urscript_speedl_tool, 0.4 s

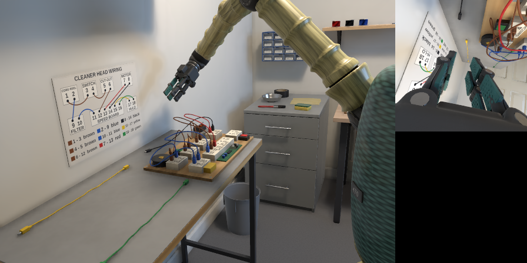R -123 269 1355, -56 58 -59, 72 0 -69, 30. Camera 499, -2 31 95, 100 6 0

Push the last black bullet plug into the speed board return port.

speedl(in_tool([0.001, -0.060, 0.204, -0.05, -0.37, -0.02]), a=5)
rq_move(186)
